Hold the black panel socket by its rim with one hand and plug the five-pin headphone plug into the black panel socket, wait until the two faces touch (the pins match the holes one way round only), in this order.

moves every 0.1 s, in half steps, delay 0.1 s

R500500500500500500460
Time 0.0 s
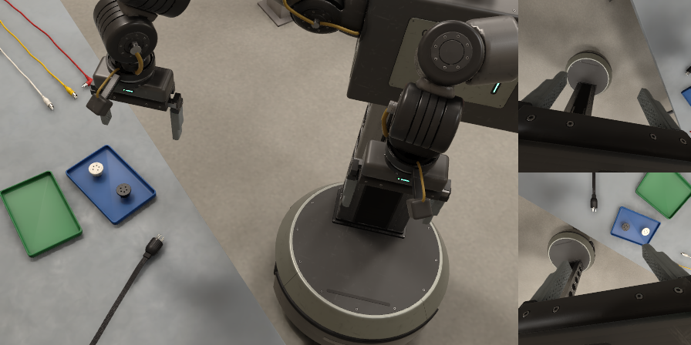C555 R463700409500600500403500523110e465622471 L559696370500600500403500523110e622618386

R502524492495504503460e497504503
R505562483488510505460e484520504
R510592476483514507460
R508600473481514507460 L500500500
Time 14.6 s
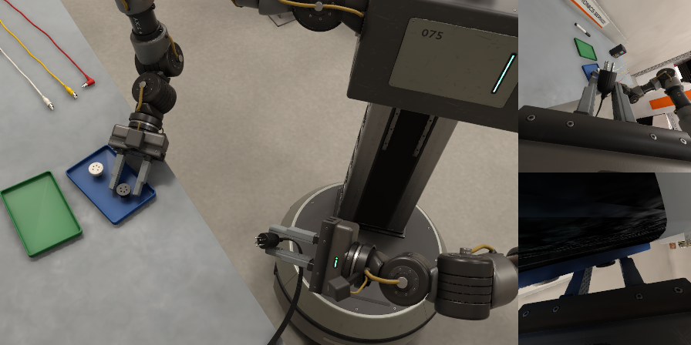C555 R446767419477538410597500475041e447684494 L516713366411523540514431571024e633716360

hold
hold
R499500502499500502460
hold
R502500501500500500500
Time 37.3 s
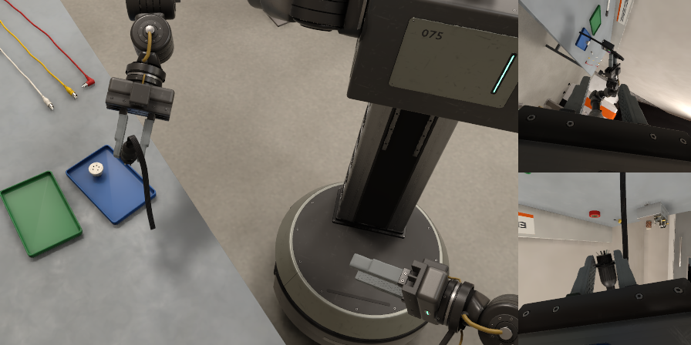C555 R454717407484540410598514488029e470711528 L547702349417526549467406493045e651704351

R475540528493518483500
R483560520493514487500e545554516
R489582515496508492500e553568510
R491594514
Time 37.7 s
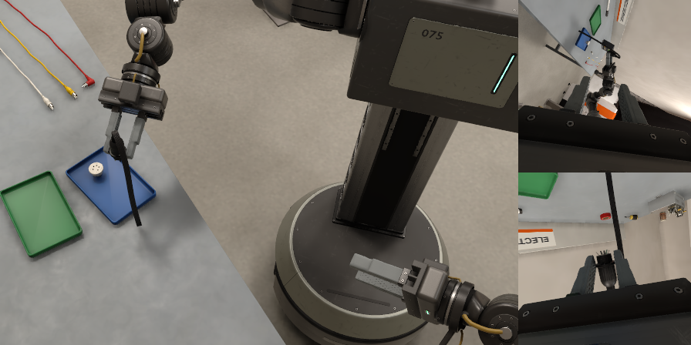C555 R450726412478538410597502476029e479721532 L547702349417526549467406493045e651704351

R493602517e552542516
R494600521500502500500e540508527
R494598525e526486531
R494590525e516486522
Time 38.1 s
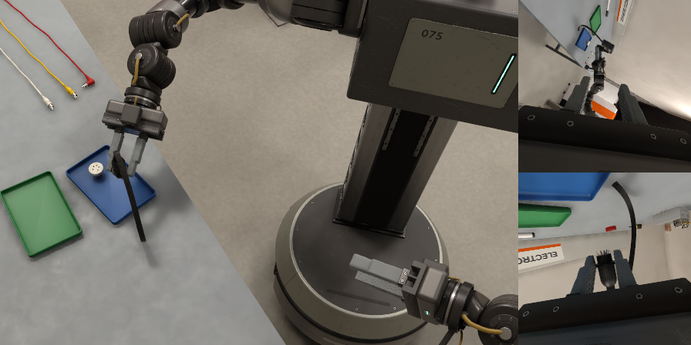C555 R448746415477538410597501475029e487725536 L547702349417526549467406493045e651704351

R494578521e509490513
R495562515
R497550510
R500538506
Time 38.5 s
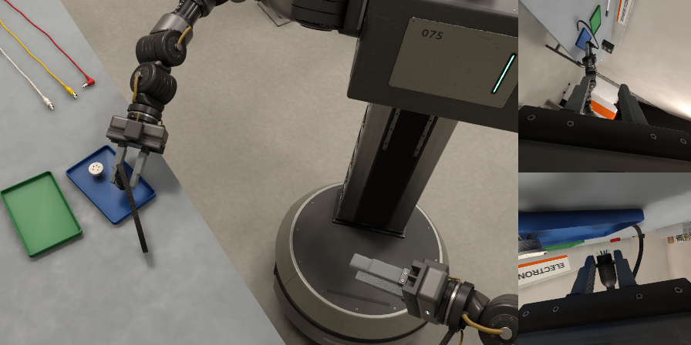C555 R447761419477538410597501475029e489726538 L547702349417526549467406493045e651704351

R499528502
R502520501
R500512500
R500506500
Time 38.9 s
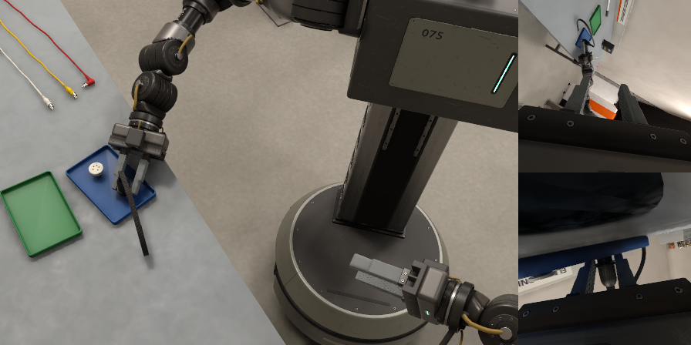C555 R447766419477538410597501475029e490728537 L547702349417526549467406493045e651704351

hold
hold
hold
R502500501500500500512
hold
